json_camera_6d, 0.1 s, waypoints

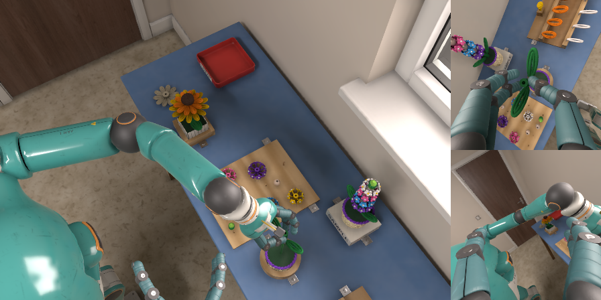R -78 204 800, -22 -82 53, 91 3 42, 126, tips 0 -75 146, 12 74 147, -12 74 147. L 133 191 1032, 59 44 68, -57 82 -4, 10, tips 0 12 145, 12 -18 147, -12 -12 147. Base. Camera 2014, -5 -47 -88
{"right": {"position": [-0.078, 0.204, 0.800], "rotation": [0.361, -0.570, -0.738, 0.907, 0.031, 0.419], "gripper": 0.126, "thumb": [0.000, -0.075, 0.146], "index": [0.012, 0.074, 0.147], "middle": [-0.012, 0.074, 0.147]}, "left": {"position": [0.133, 0.191, 1.032], "rotation": [0.572, 0.364, -0.735, -0.570, 0.820, -0.037], "gripper": 0.010, "thumb": [0.000, 0.012, 0.145], "index": [0.012, -0.018, 0.147], "middle": [-0.012, -0.012, 0.147]}, "base": [0.000, 0.000, 0.000]}

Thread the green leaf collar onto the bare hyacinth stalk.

{"right": {"position": [-0.078, 0.204, 0.799], "rotation": [0.360, -0.570, -0.739, 0.908, 0.033, 0.417], "gripper": 0.126, "thumb": [0.000, -0.075, 0.146], "index": [0.012, 0.074, 0.147], "middle": [-0.012, 0.074, 0.147]}, "left": {"position": [0.135, 0.209, 1.065], "rotation": [0.583, 0.348, -0.734, -0.552, 0.833, -0.043], "gripper": 0.000, "thumb": [0.000, 0.006, 0.143], "index": [0.012, -0.018, 0.147], "middle": [-0.012, -0.005, 0.144]}, "base": [0.000, 0.000, 0.001]}
